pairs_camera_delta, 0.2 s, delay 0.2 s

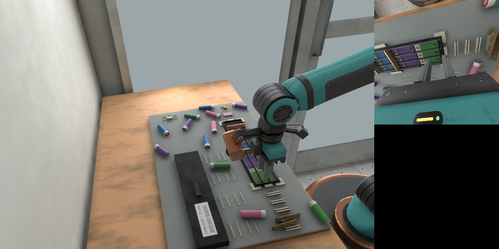R 222 131 805, 5 80 59, 23 57 -79, 27. Camera 648, -6 -81 -58

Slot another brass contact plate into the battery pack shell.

position x=+14 y=+74 z=-104 rotation rx=-0.7 ry=-1.2 rz=-1.2
